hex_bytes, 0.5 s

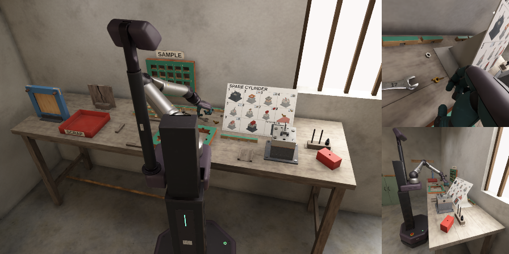R 40 975 1533, 1 100 0, 96 -1 28, 16, tips 17 25 107, 18 68 108, 6 44 74, -10 40 66, -22 39 60. Base. Camera 1055, -3 57 82, 100 5 0

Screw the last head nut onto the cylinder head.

A6CC8296C8087FFAE5D44800800800800800800800800800800800800800800800800800800
